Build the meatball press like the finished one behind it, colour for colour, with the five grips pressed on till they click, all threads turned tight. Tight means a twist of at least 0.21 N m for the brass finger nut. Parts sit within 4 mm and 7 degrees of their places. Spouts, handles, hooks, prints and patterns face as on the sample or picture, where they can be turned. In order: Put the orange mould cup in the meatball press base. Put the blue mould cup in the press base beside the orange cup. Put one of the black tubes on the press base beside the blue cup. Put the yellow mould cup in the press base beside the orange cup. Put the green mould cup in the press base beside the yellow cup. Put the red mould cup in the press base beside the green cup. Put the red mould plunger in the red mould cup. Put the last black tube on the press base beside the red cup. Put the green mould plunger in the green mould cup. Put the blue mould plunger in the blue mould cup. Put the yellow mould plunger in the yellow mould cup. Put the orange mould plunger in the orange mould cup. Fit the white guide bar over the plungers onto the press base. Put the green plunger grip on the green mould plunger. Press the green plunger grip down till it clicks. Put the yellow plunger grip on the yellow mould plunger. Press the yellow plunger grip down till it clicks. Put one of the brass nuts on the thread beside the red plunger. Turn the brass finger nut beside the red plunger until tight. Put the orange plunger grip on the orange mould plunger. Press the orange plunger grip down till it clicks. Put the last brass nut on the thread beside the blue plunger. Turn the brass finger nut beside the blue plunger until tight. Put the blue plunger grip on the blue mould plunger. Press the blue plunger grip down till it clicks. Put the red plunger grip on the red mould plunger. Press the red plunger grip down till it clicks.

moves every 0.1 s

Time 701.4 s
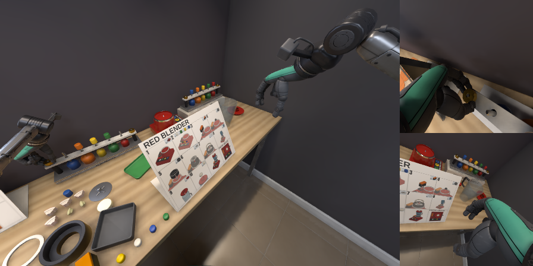C539 R561552344500600500474500597063t515507625i524585625m506585625r490540566l478539559e622540266 L339617340500600500600500510023t516473624i524435625m506435625r490460560l479459554e393567261 E500536

L499498500500530500500r500499497l500500498
L499498500500531500500
L499498500501531500500
L499498500501530500500r500499498l500499499
L499498500501529500500
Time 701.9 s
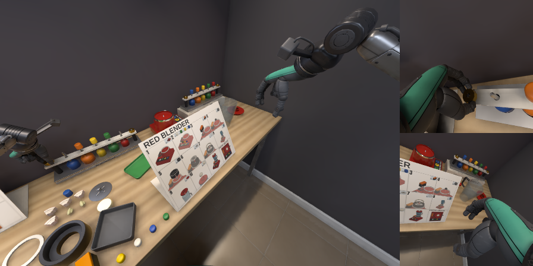C539 R561552344500600500474500597063t515507625i524585625m506585625r490540566l478539559e622540266 L339617340500600500593500464023t516473624i524435625m506435625r490459558l479459552e385564248 E500536

L499498500501529500500
L500498500501529500500t499484496i499506499r499499499l500500499
L500498500501529501500
L499498500501528500500
L499498500500529500500
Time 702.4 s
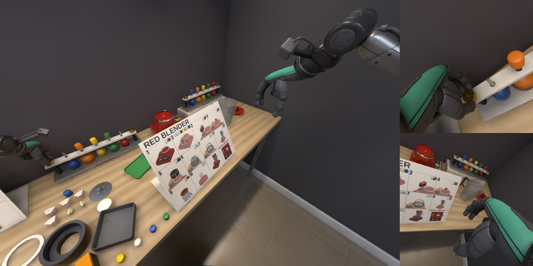C539 R561552344500600500474500597063t515507625i524585625m506585625r490540566l478539559e622540266 L339617340500600500565500424023t516472624i524435625m506435625r490458556l478458551e382560241 E500536

L500499500500532500500
L500499500500535501500
L499499500501536500500
L499500500501535500500
L500500500500528500500
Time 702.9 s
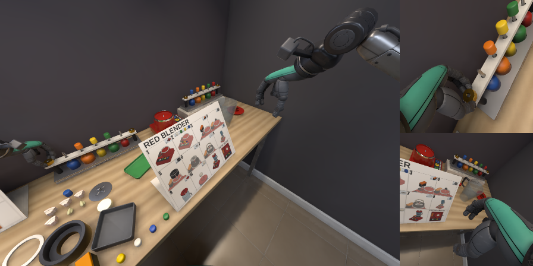C539 R561552344500600500474500597063t515507625i524585625m506585625r490540566l478539559e622540266 L339617340501600500508500400023t516472624i524435625m506435625r490458556l478458551e384562247 E500536

L501500500500519501500t499488497i499505499m500506498
L501500500500509501500t500496499i500502499m500502499
L500500500500502500500t500501500i500499500m500499500
L500499500500495500500t500501500i500499500m500499500
L500499499500488500500t500502500i500498500m500498500
